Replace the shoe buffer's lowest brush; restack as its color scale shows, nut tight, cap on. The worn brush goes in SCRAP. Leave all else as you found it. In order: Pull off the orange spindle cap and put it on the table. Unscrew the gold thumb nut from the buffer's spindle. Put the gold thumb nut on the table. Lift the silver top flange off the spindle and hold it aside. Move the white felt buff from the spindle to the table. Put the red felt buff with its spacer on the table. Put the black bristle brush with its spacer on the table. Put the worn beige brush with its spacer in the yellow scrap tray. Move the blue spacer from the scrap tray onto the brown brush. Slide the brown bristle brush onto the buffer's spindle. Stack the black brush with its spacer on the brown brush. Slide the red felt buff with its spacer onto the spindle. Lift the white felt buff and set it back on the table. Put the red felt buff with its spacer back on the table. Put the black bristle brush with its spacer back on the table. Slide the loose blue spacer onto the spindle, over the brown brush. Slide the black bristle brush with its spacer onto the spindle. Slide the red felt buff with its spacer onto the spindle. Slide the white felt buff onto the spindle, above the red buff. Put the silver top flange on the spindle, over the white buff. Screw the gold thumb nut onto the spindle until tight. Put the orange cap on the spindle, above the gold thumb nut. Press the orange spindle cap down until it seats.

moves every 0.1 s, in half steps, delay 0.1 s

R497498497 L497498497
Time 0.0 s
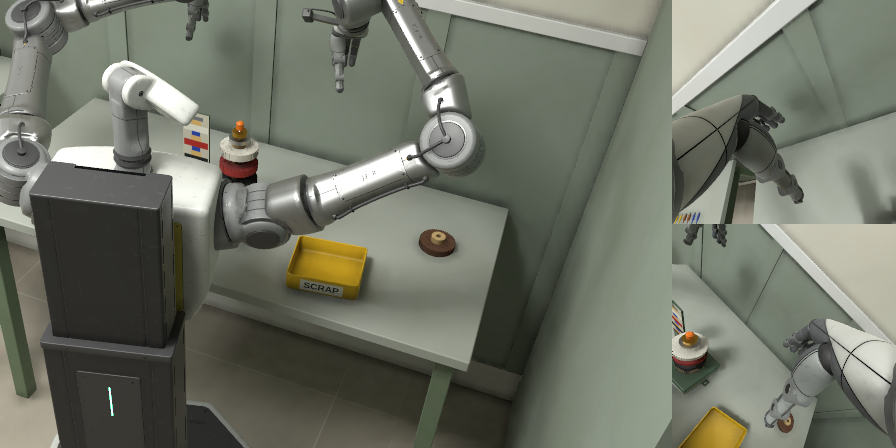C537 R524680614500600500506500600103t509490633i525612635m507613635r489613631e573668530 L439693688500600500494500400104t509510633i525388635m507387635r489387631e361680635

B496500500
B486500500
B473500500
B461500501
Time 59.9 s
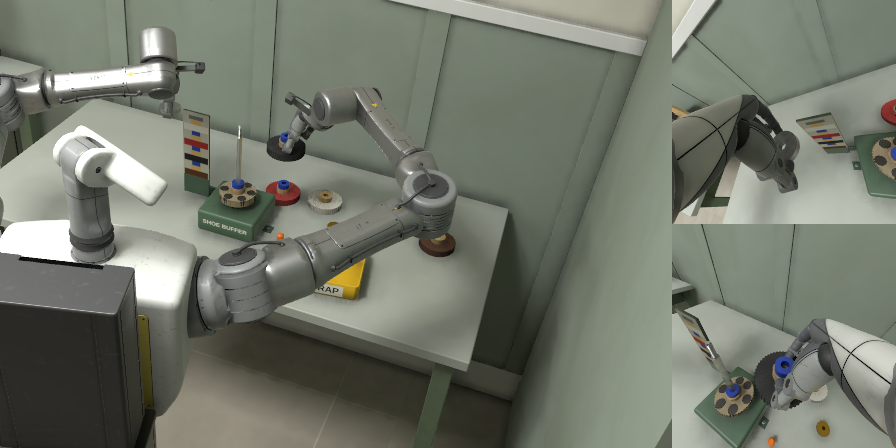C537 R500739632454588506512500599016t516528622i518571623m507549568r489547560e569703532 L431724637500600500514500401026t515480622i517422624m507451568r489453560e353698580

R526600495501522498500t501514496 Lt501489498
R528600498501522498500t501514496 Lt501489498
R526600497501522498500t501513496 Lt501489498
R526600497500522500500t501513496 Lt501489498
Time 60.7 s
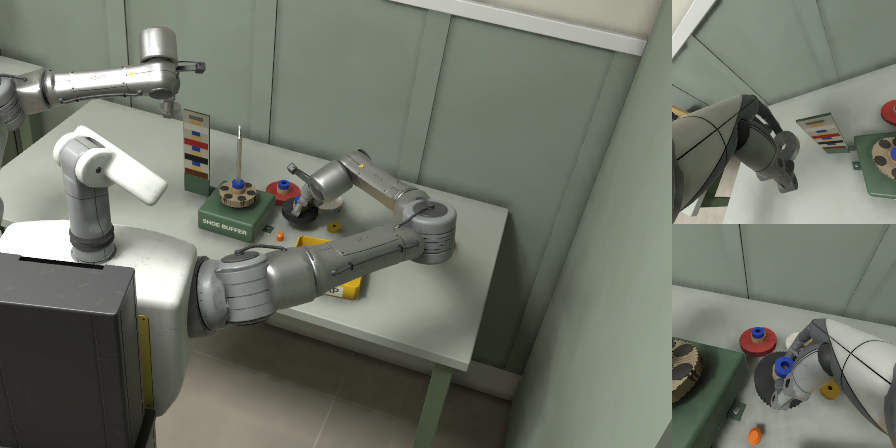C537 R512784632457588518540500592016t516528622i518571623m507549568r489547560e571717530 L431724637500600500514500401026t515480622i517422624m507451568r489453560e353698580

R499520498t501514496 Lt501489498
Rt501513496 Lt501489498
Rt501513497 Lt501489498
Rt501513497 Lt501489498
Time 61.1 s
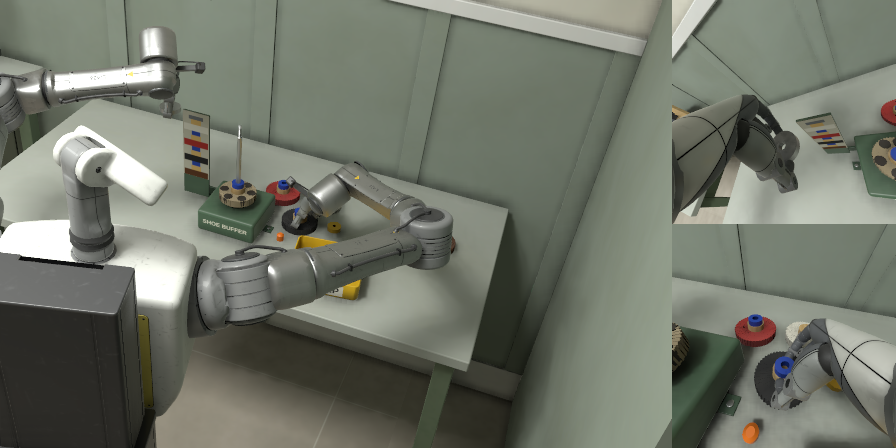C537 R512791632458589519541500591016t516528622i518571623m507549568r489547560e570721531 L431724637500600500514500401026t515480622i517422624m507451568r489453560e353698580

Rt501513497 Lt501489498
Rt501513496 Lt501489498
R499498498t500508498i501492497 Lt501489498
Rt500501500i500499500 Lt501489498
R496500499t500499500i500501500 Lt501489498
Lt501489498
Rt500499500i500501500 Lt501489498
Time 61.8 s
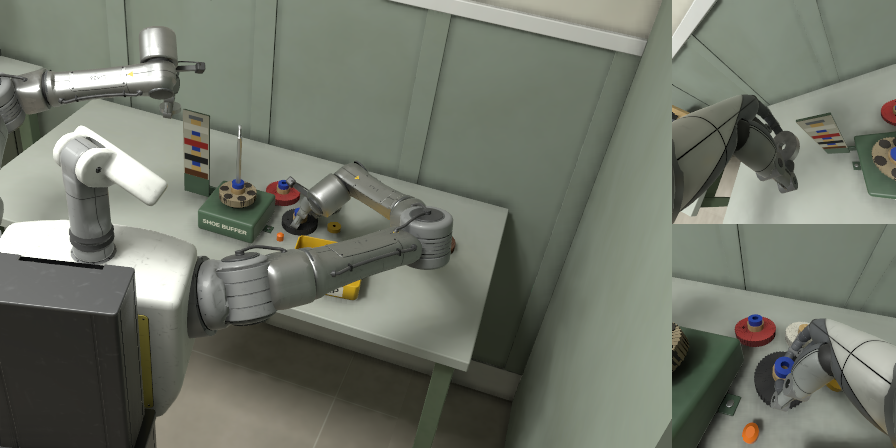C537 R512791632458589519541500591018t516526622i518573624m507549568r489547560e570721531 L431724637500600500514500401026t515480622i517422624m507451568r489453560e353698580

R499498498t500499500 Lt501489498
R499490498t499495500i499504500 Lt501489498
R499472498t499491500i499509499m500499505r500498505 Lt501489498
R490454497500496500500t499494500m500499506 Lt501489498
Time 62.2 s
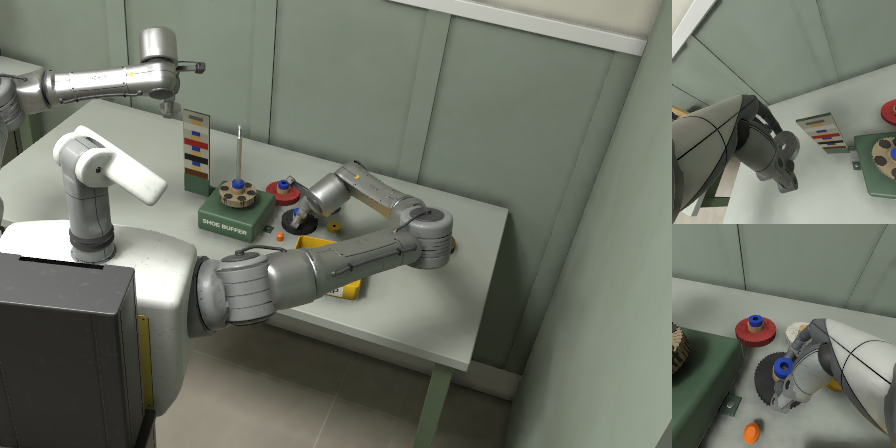C537 R512790632458589519541500591022t515523622i517576624m507549568r489547560e570720531 L431724638500600500514500401026t515480622i517422624m507451568r489453560e353698580

R473446498500486500500t500498500i500505500m500500506r500499506e496474507 Lt501489498e506502502
R457446497500476500500m500500507r500499506 Lt501489498
R447450497500470500500m500500506r500499505 Lt501489498
R442454497500468500500i500499500m500499505r500499504 Lt501489498
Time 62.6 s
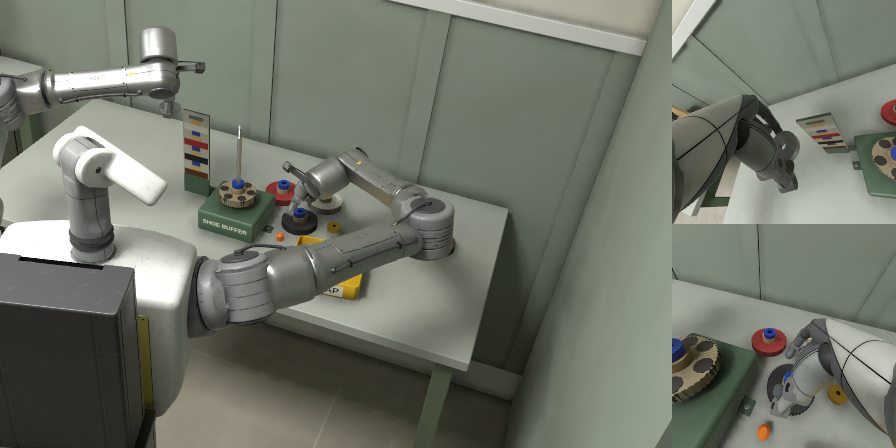C537 R505779632456589513529500596029t515520622i517582623m507548576r490544569e570715531 L431724637500600500514500401026t515480622i517422624m507451568r489453560e353698580

R442456499500468500500 Lt501489498
R434460497499468502500 Lt501489498
R420468495499470502500 Lt501489498
R414482495500478500500 Lt501489498
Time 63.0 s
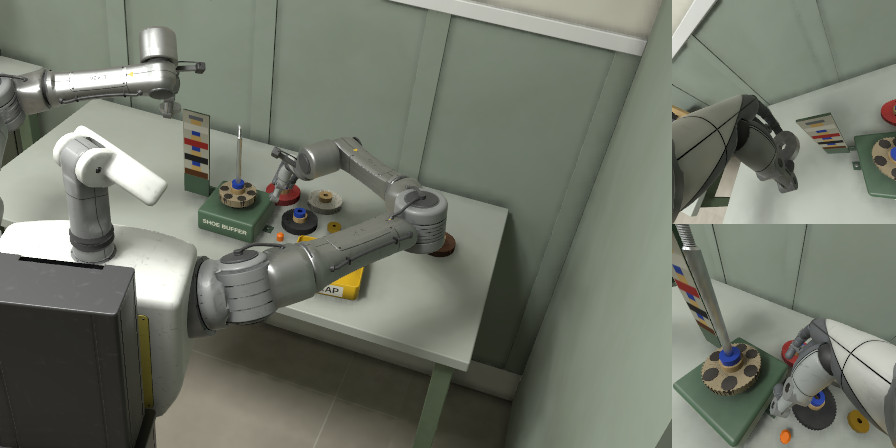C537 R491770631454589502505501600028t515520622i517582623m507547580r489544571e567715536 L431724637500600500514500401026t515480622i517422624m507451568r489453560e353698580

R413500497 Lt501489498
R424512496502496501500 Lt501489498
R445512496 Lt501489498
R468508495 Lt501489498
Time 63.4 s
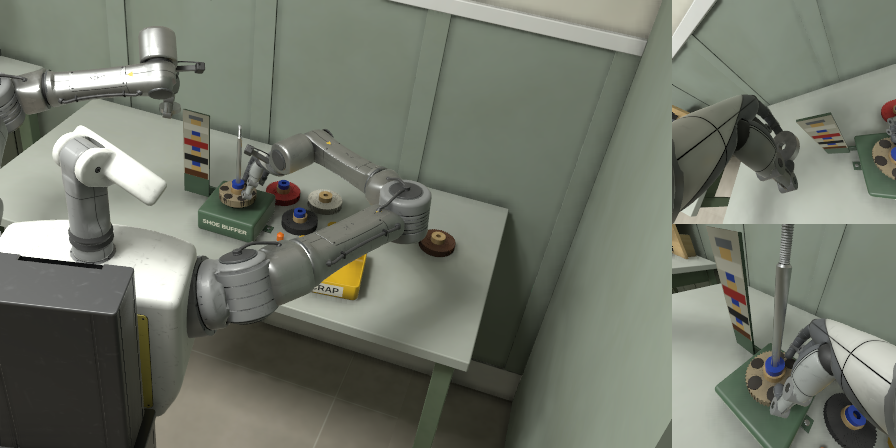C537 R474771631454589499497500600028t515520622i517582623m507547580r489544571e561716544 L431724638500600500514500401026t515480622i517422624m507451568r489453560e353698580

R487504496 Lt501489498
Lt501489498
Lt501489498
Lt501489498
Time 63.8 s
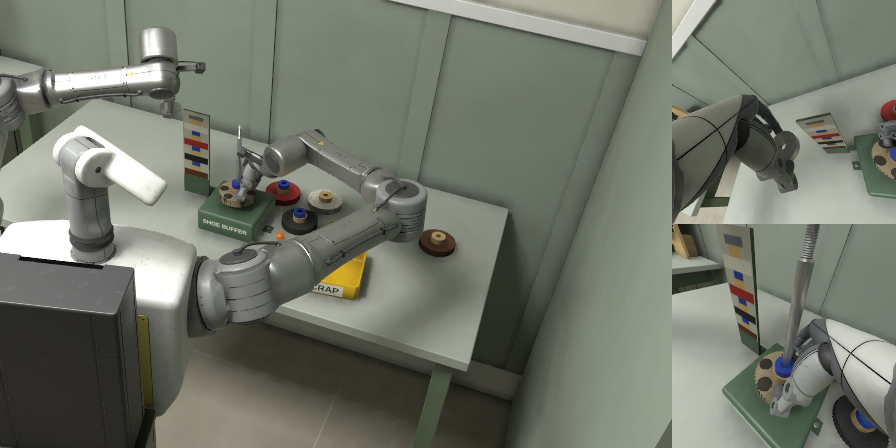C537 R472772631454589499497500600028t515520622i517582623m507547580r489544571e559717546 L431724637500600500514500401026t515480622i517422624m507451568r489453560e354698580

Rt500499500 Lt501489498
R499496498t500503500i500496500 Lt501489498
Rt500504500i500495500 Lt501489498
Lt501489498
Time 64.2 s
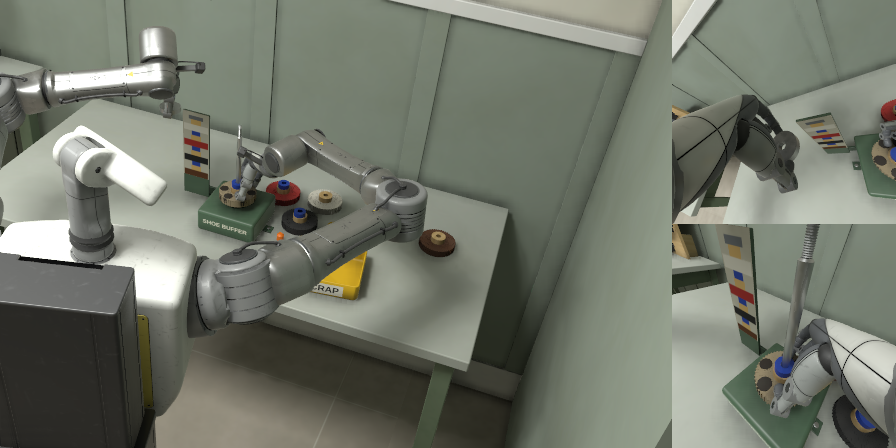C537 R472772631454589499497500600026t515521622i517580623m507547580r489544571e559717546 L431724637500600500514500401026t515480622i517422624m507451568r489453560e353698580

Rt501504500i501495500 Lt501489498
R496498499t501504500i501495500 Lt501489498
Lt501489498
Rt500504500i500496500 Lt501489498
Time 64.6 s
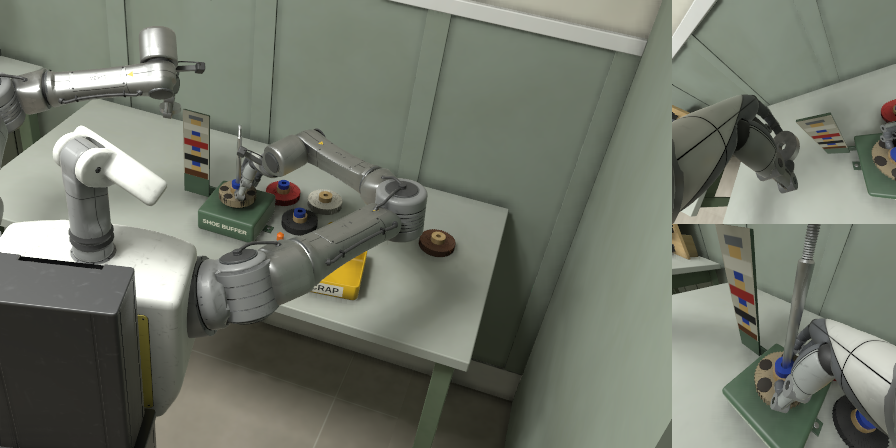C537 R472772631454589499497500600018t516526622i518574623m507547580r489544571e559717546 L431724637500600500514500401026t515480622i517422624m507451568r489453560e353698580

R499498498t500502500i500498499 Lt501489498
Rt500507499i501493498m500500498r500500498 Lt501489498
Rt500509498i501491497m500500496r500500497 Lt501489498
Rt500505499i501495498r500500497 Lt501489498
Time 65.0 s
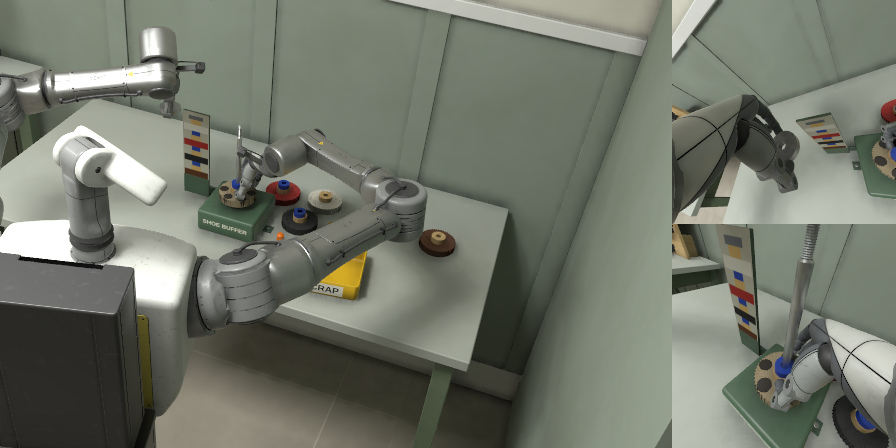C537 R472772631454589499497500600016t516527622i518572623m507547579r489544570e559717546 L431724637500600500514500401026t515480622i517422624m507451568r489453560e353698580

Rt500506499i501494498m500500497r500500497 Lt501489498
Rt500506499m500500497r500500497 Lt501489498
Rt500506499m500500497r500500497 Lt501489498
R497484497 Lt501489498
R497464497t500506499m500500497r500501497 Lt501489498
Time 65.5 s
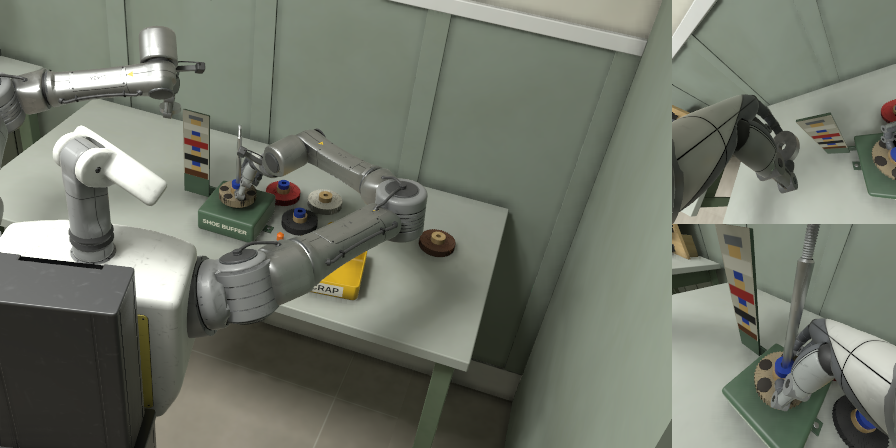C537 R472772631454589499497500600016t516527622i518572623m507547574r490544566e559717546 L431724637500600500514500401026t515480622i517422624m507451568r489453560e353698580

R499436498 Lt501489498
R499410498t500506499m500500497r500501497e498456499 Lt501489498
R498394499t500507498i501492498m500501497r500501498 Lt501489498e504500501
R498390499t500509498i501491497r500501498 Lt501489498
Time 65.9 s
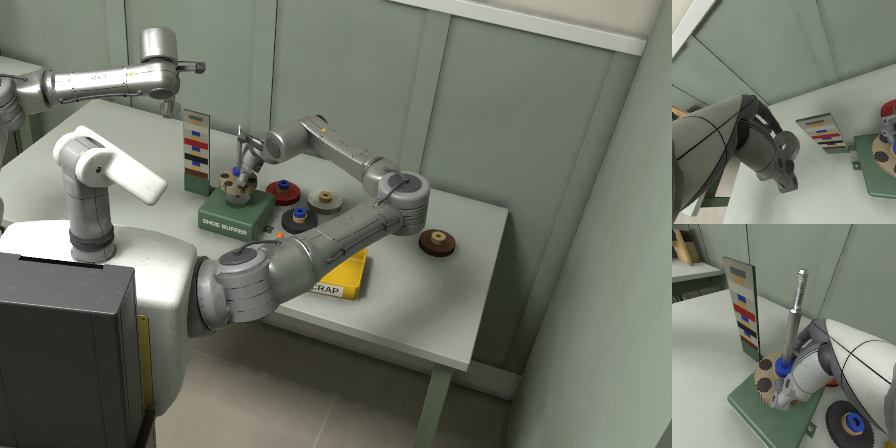C537 R472759631454589499497500600016t516527622i518572623m507547571r489545563e559710546 L431724637500600500514500401026t515480622i517422624m507451568r489453560e353698580

R499392498t501510497i502490496 Lt501489498
R499394498t501512497i502489496m500501499r499501499 Lt500489498
R498394499t500513496i502487495 Lt500489498
R496394499t501513496 Lt500489498
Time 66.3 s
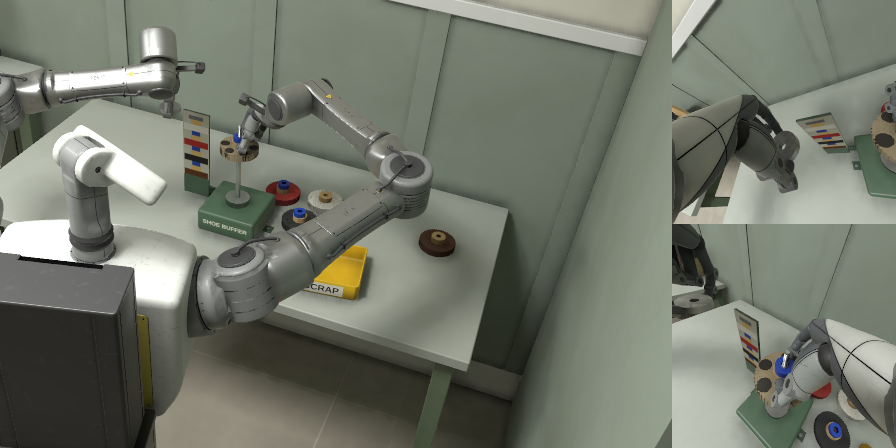C537 R472736631454589499497500600016t516528622i518572623m507548568r489546561e558700545 L431724637500600500514500401027t515480622i517422624m507451568r489453560e353697580

R497410497t500513496 Lt500489498
R499436496t500513497 Lt500489498
R517466486t500513497 Lt500489498
R536490469t500513497 Lt500489498
